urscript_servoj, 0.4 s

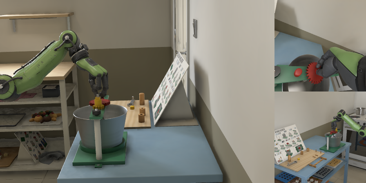R joints 44 29 84 -100 35, 610 -437 213, 1 -1 -100, 64 -77 1, 2, tips 15 38 124, 23 56 126, 6 55 123, -10 40 66. Torso joints 698. Base. Camera 276 -1830 571, 32 92 -24, 94 -33 -3
servoj([0.7658, 0.5133, 1.4718, -1.7456, 0.6125])
rq_move(249)
set_thumb([0.015, 0.038, 0.124])
set_index([0.023, 0.056, 0.126])
set_middle([0.006, 0.055, 0.123])
set_ring([-0.010, 0.040, 0.066])
set_torso([0.698])
set_base([0.000, 0.000, 0.0000])

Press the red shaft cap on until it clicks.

servoj([0.7285, 0.5010, 1.4308, -1.6937, 0.6365])
rq_move(244)
set_thumb([0.015, 0.038, 0.125])
set_index([0.024, 0.056, 0.126])
set_middle([0.007, 0.058, 0.127])
set_ring([-0.010, 0.041, 0.066])
set_torso([0.697])
set_base([0.000, 0.000, 0.0006])
